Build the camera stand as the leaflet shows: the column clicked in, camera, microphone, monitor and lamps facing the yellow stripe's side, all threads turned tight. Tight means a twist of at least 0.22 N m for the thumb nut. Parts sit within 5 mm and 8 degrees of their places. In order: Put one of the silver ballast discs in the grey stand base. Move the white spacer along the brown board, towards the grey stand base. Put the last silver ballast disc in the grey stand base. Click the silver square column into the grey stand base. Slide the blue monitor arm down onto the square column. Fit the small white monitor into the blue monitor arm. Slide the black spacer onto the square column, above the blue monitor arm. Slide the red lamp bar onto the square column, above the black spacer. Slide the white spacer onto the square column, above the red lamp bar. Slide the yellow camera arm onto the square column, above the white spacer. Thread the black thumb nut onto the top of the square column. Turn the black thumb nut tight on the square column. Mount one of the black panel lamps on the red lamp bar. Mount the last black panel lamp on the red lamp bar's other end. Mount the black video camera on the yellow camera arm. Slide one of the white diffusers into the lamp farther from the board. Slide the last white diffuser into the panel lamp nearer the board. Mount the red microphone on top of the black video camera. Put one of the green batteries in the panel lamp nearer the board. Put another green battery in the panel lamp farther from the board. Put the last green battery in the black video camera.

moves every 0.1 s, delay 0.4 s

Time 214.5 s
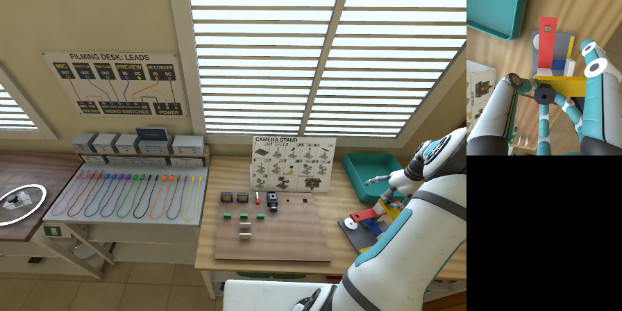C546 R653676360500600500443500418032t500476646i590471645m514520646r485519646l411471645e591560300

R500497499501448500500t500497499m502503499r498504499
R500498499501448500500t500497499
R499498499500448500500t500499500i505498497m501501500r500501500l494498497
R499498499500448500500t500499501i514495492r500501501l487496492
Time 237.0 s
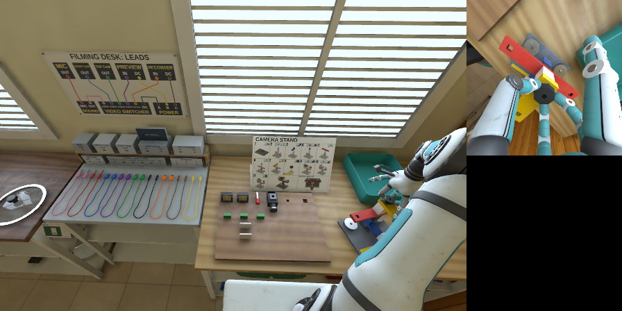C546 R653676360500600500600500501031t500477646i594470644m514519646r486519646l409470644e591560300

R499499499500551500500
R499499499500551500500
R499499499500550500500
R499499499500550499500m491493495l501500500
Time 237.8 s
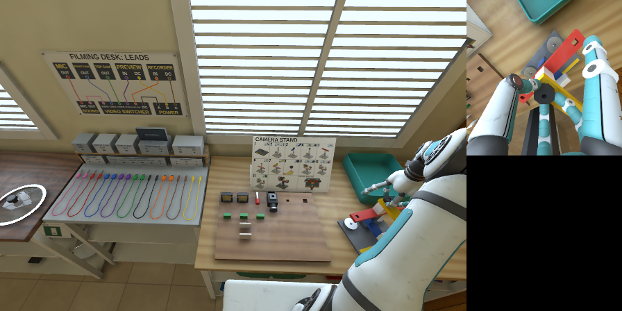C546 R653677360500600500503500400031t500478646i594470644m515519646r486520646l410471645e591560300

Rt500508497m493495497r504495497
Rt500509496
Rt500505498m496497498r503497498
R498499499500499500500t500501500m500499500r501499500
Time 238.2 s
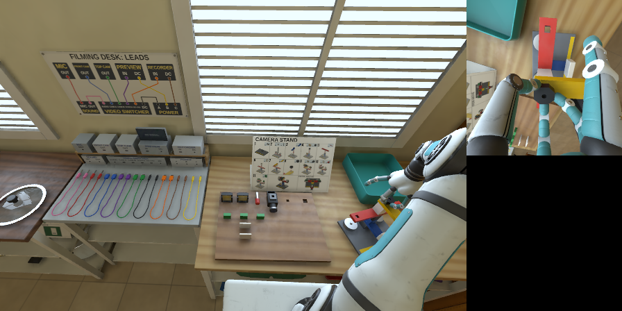C546 R653677360500600500441500419031t500478646i594470644m514520646r486519646l411471645e591560300

R498499499500496500500t500499500m500500499r500500499
R499499499500491500500r500501500
R499499499500480500500t500499499m500501500r499501500
R499499499500464500500t500499499m501501500
R499499499500452500500t500496499i501500499m503503500r498503500l498500499
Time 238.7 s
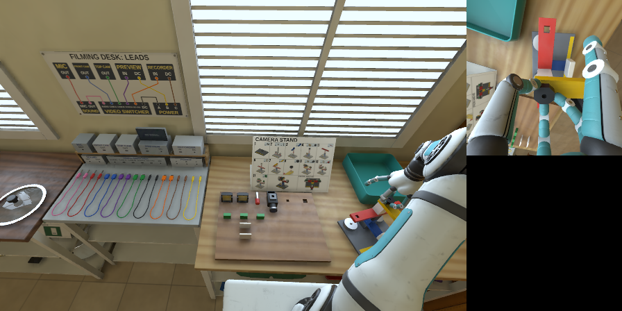C546 R653677360500600500441500419032t500477647i594470644m515520646r485520646l411471645e591560300

R499499499500448500500t500496500r498503500
R499499499500448500500
R500498499500448500500i509497494r500501500l490497495
R500498499500448501500t500499500i513495491r500501500l488496493
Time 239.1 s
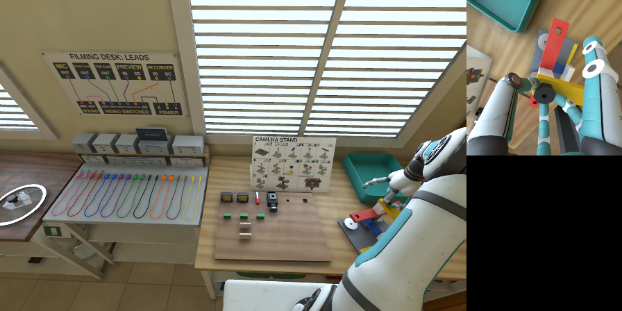C546 R653677360500600500461500408035t500475646i594470644m515521646r484521646l411471645e591560300

R499499499500448501500i512496491l484494490
R499500499501448500500i511496492l489496492
R499499499501449500500i507498494m500500501l491497493
R500498498500449500500l493498494
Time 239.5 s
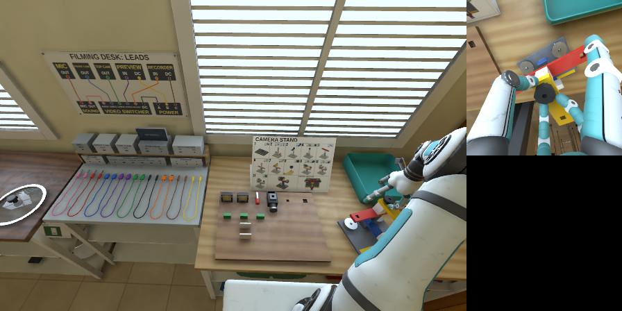C546 R653676360500600500547500412042t500471646i596469642m517524646r482524646l408470643e591560300

R500499499500448500500i503499498
R499499499500448500500
R499499499500448500500
R499499499500448500500
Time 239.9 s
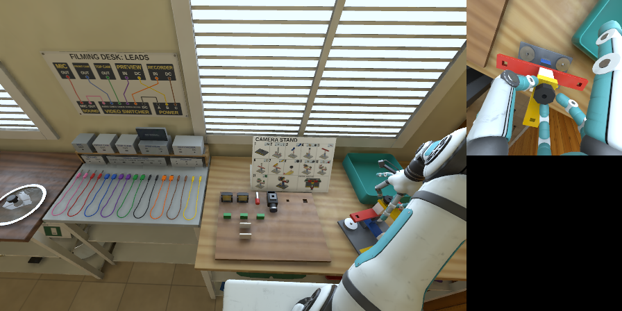C546 R653677360499600500596501471043t500471646i610464632m518524646r483524646l392465633e591560300

R499499499500448500500
R499499499500448500500
R499499499500449500500
R499499499500449500500
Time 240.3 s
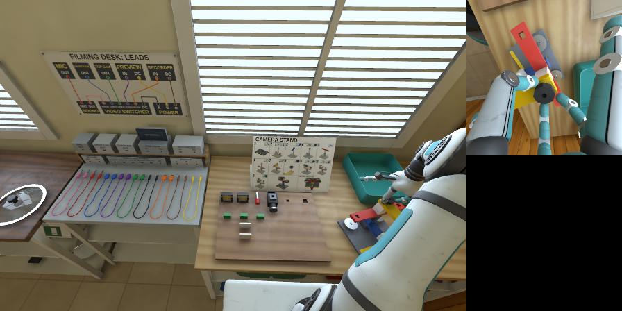C546 R653676360499600500588501548043t500471646i613463629m518524647r483524646l388464629e591560300

R499499499500448500500
R499499499500448500500
R499499499500448500500
R499499499500448500500
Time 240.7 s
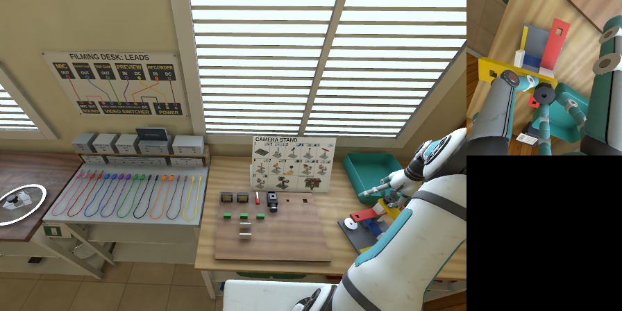C546 R653676360500600500527501596043t500471646i613463629m518524647r483524646l388463629e591560300

R499499499500448500500
R499499499501449500500
R499498499501449500500
R500498499500448500500
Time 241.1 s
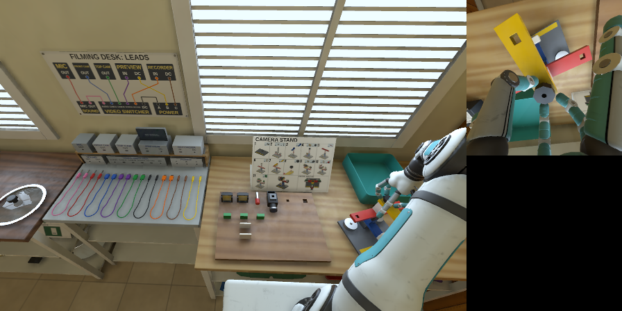C546 R653677360500600499451501587043t500471646i613463629m518524647r483524646l388463629e591560300

R500499499500448500500
R499499499500448500500
R499499499500452500500
R499499499501470500500
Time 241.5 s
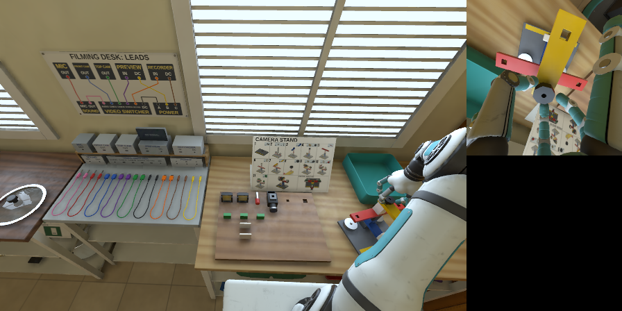C546 R653677360500600500404500526043t500471646i613463629m518524647r483524646l388463629e591560300

hold
hold
hold
Rt500502501m498497500r501498501
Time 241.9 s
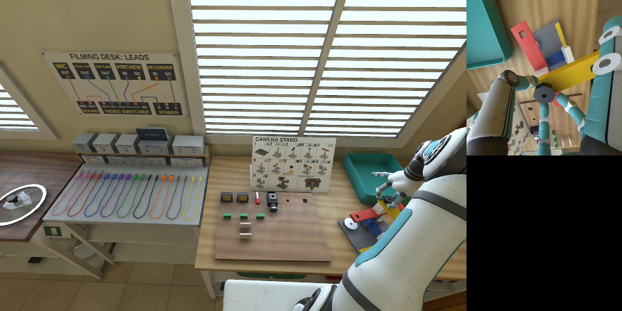C546 R653676360500600500413500451043t500471646i613463629m518524647r483524646l388463629e591560300

R499498499500501499500t500506501m497496500r503495501
R499498499500502499500t500504500m497495499r504495500
R499499499500504500500t500506500m497495500r504495500
R499499499500510500500t500502499m499499499r501499499
R500499499500518500500t500510495i498501502m495494496r505493496l502501502
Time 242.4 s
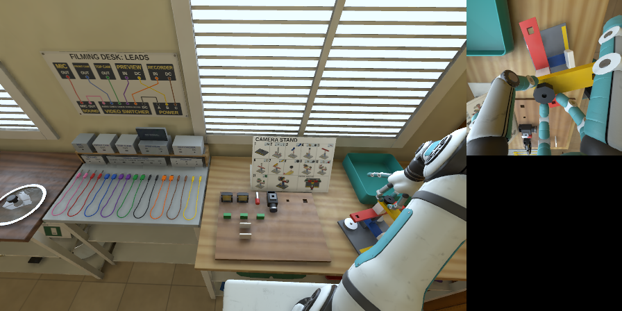C546 R653677360500600500417500444043t500471646i613463629m518524647r483524646l388463629e591560300

R499500499500531500500t500518490i495502504m490489492r509486492l505502505
R499499499500542500500t500522487i494502505m488485490r511482489l506502505
R499498499500547500500i494502505l506502505
R499498499500549500500i494502505l506502505
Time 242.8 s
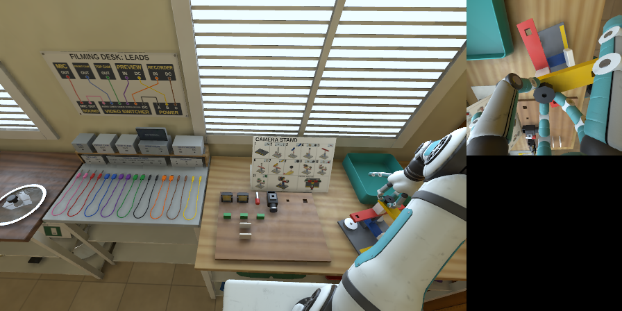C546 R653676360501600500413501451034t500475647i613463629m515520647r486521647l388463629e591560300

R499498499500549500500i494502505m488487491l506502505
R499498499500549500500i494502504l506502504
R499498499500549500500i494502504r509482489l506502504
R499498499500548500500i493502504l505501503
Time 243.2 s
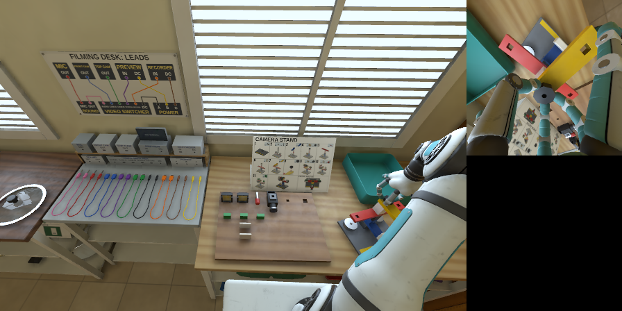C546 R653677360500600500400500497031t500477646i608465633m514518645r487520646l392465634e591560300

R499498499500548500500i493502504l506502504
R499498499500547500500
R499498499500536500500i495502503
R499498499500524500500
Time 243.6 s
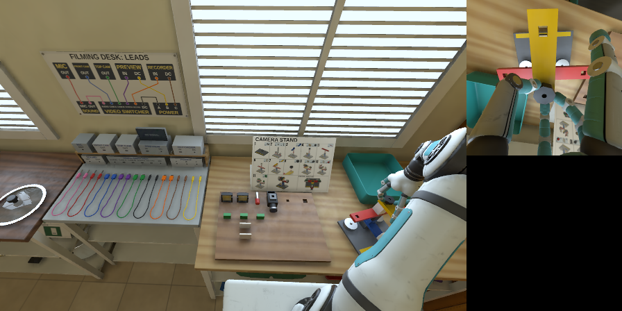C546 R653677360500600500431500573030t500477646i600468640m514518645r487520646l400468640e591560300

R499498499500519500500t500520489i496501502m485489491r507481490
R498498499500518500500
R498498499500518500500m482490491r505482491
R498498499500517500500
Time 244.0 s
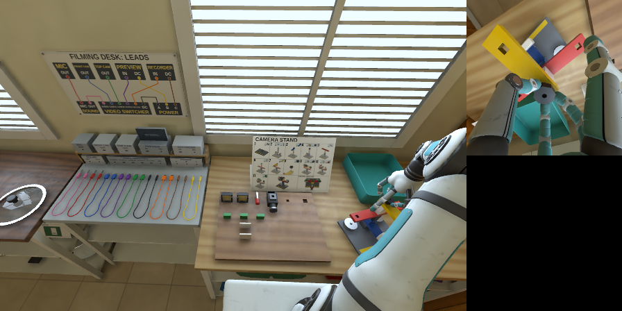C546 R653677360500600500485500599030t500477646i594470643m515517645r488520646l405469643e591560300

R498498499500514500500
R498498499500510500500t501520489m481491490r504481491
R498498499500507500500
R498498499500507500500t501520489m480491490
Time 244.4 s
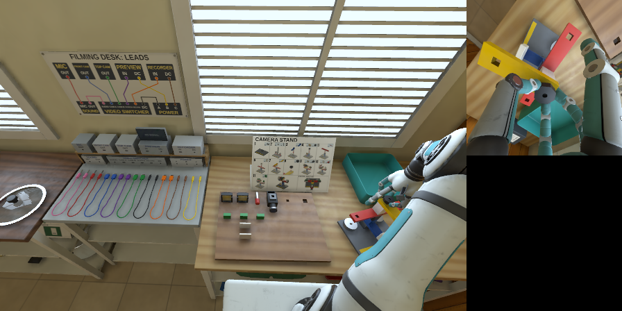C546 R653677360499600499517501599030t500478646i590471645m517516645r489520645l406470644e591560300

R498498500500507500500
R498498500500507500500t501519489m479492490r503480491
R499499499500498500500
Rt501520489m478493490r503479490
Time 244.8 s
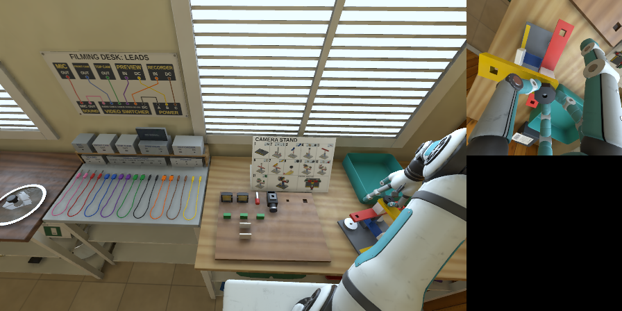C546 R653677360499600499531501595030t500478646i590471645m517516646r489520646l406470644e591560300

Rt501520489
Rt501520489
Rt501520489m479493490
R499499499500503500500t501520489
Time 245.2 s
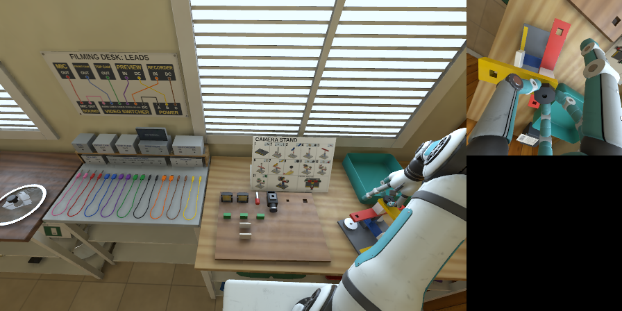C546 R653677360499600499537501593030t500478646i590471645m517516645r489520646l406470644e591560300

R499499499500507500500t502519489m478493490r504479490
R499499499500510500500t502519489
R499499499500511500500t502519489m477494490r503479490
R499499499500509500500t502519489
Rt502519489r502477489
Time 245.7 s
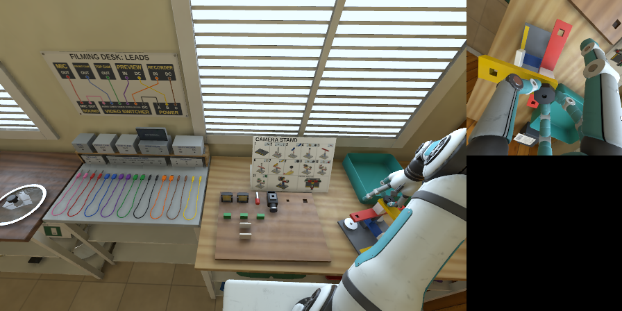C546 R653677360499600499535501594030t500478646i590471645m516516645r488520646l406470644e591560300

Rt502519489m476495490
R500499499t502519489m476496490
R500499499500503500500t502519489m475496490
Rt502519489r501476489
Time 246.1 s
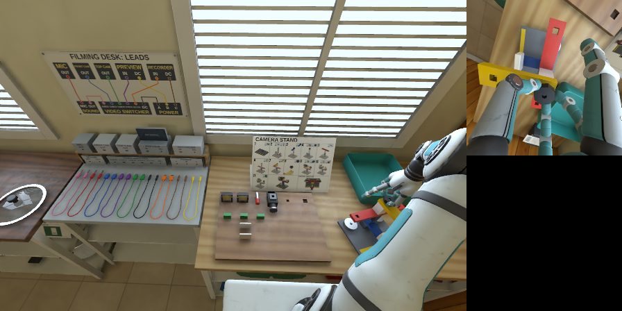C546 R653677360499600499544501590030t500478646i590471645m517516645r489521646l406470644e591560300

R499499499500500500500t502519489
Rt503519489m475497490
Rt503519489m474497489r501475488
Rt503519489
Rt503519489
R500499499t502518490m476496490r503476489
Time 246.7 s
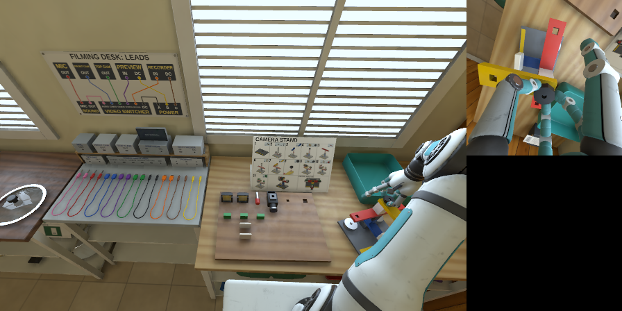C546 R653677360499600499544501590030t500478646i590471645m517516645r489521646l406470644e591560300

Rt501509496m489497496r503490496
R500498499t500500499m499500500r500500501
Rt500499500m500501500r499500500
Rr498500500
Rt500500499m499502499
R499498499t500499499r498501499
R499495499t500495500i503499499m501506500r496504500l498499499
R499491499t500493500i513496493m501508500r496503500l490497493
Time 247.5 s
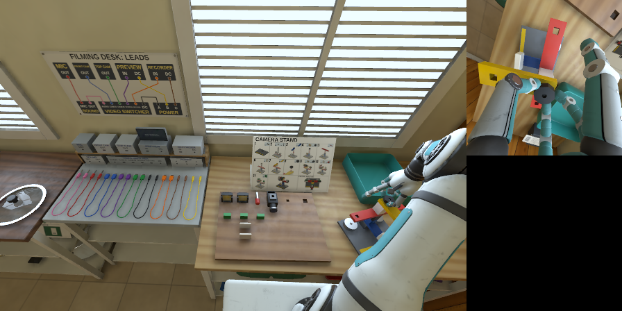C546 R653677360499600499544501590033t500476646i590471645m518516646r489522647l406470644e591560300

R499487499t500495501i516495490m501507501r496502501l486495490
R499485499i514495490m500504501r497501500l488496491
R499489499l490497492
R499495499i506498495l494498494
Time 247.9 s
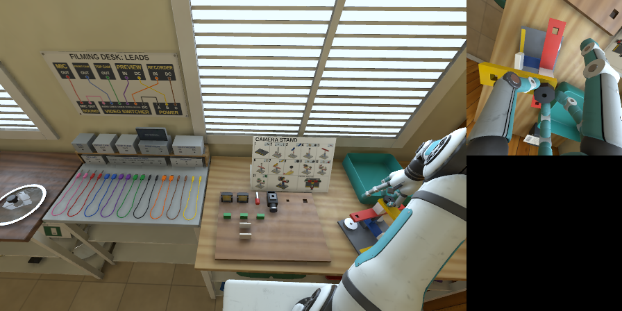C546 R653676360499600499545501589037t500474646i590471645m518519645r486523646l406470643e591560300

Rl495498496
hold
Ri504499497
Ri504499497
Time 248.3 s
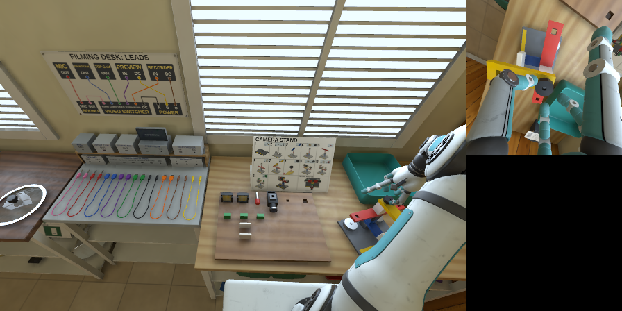C546 R653671360499600499545501589046t500469646i604466637m519525646r482525646l392465634e590558299

Ri504499497
R499500499i504499496
Ri503499497
hold
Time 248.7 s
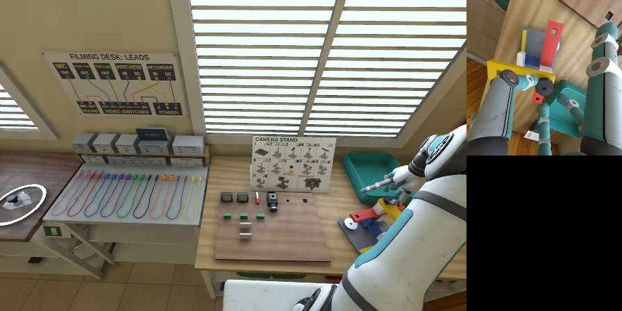C546 R653671360499600499545501589047t500469647i608465634m519525646r482526646l388463629e590558298

hold
R493493500t500502500m499499500r500499500
R485489502500499499500t500505500m497496500r502496500
R470493505499498499500
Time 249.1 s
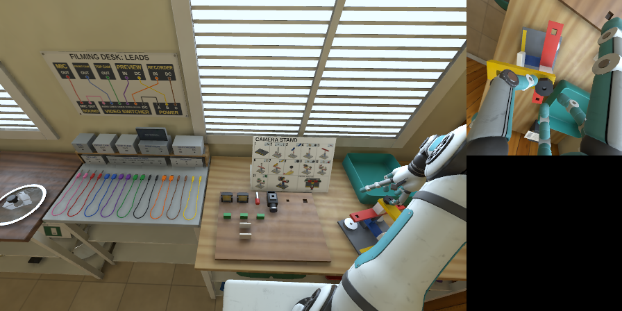C546 R653671360499600499545501589047t500469647i611464631m519525646r482526646l387463629e590558299

R457501508498498499500t500505500m497496500r502496500
R446507511498497499500t500504500m497496500r503496500
R440511512498496498500t500504499m498498499r502498499
R437513512498496498500t500513494i496501504m493491495r507491495l504502504
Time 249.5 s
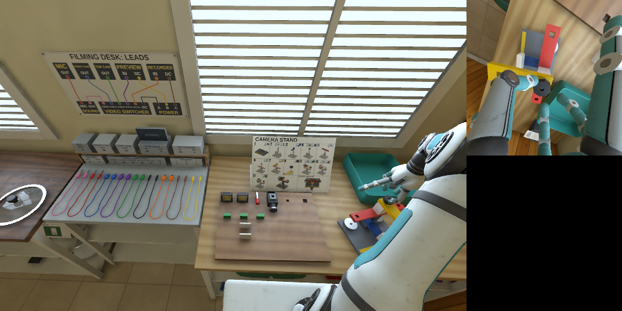C546 R650669361500600499544501590044t500471647i613463629m518525647r482525646l387463629e587556298

R437513512498496499500t500500501i500500499m499499500r501499500l499500500
R438513512499496499500t500505498i498501502m497496498r503496498l502501502
R439513512499495498500t500493503i501500499m502503503r498503503l498499498
R438513512499494498500i504499496
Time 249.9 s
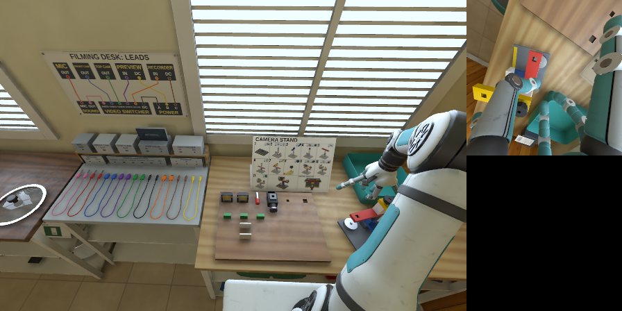C546 R628672365502600496540503591033t500476646i613463629m515520646r485520646l387463629e577552300

R438513512499494498500t500495502i504499496m502503502
R438513512499494498500
R438513512500494498500i503499497
R438513512500494498500
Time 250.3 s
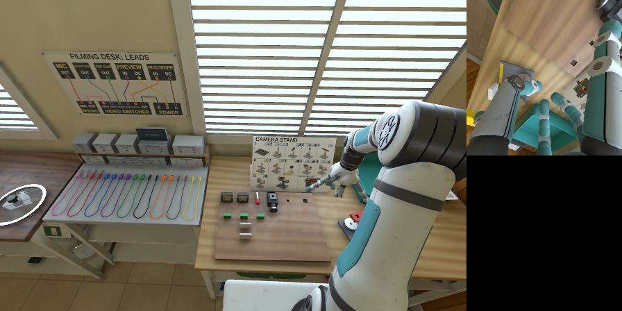C546 R601678371506600494534504594024t500481645i609465632m512516645r488517645l390464632e566550303

R439514512500494498500
R439514513500494498500
R439513513500494498500
R439513512500494498500
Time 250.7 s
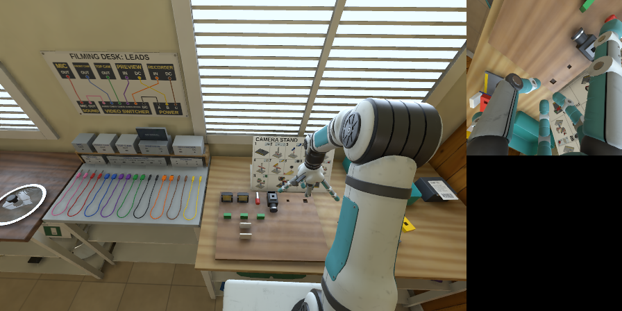C546 R574684377511599493526504597031t500476647i610465632m514519647r487519647l388463630e555551309

R439513511501494498500
R439513511501495498500
R439513512501496498500
R439514512502496498500
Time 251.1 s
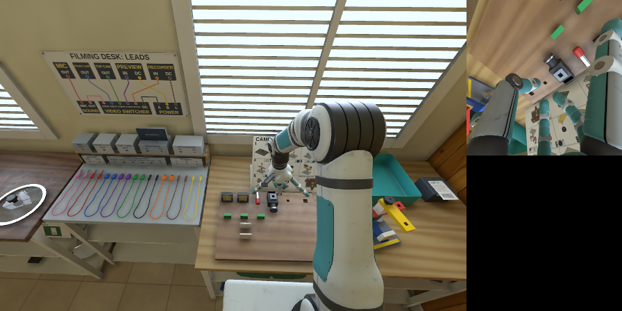C546 R547690383516599493517504599031t500476647i611464631m514519647r486519647l388463630e542556315

R440514512502496498500
R445514511502496499500
R453515509502497499500
R469516505501498499500
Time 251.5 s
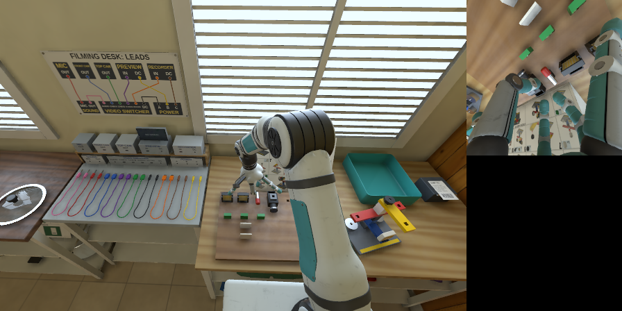C546 R523696388520598495510503599031t500476647i611464631m514519647r486519647l388463630e527564321

R483515503
R494508501
hold
hold
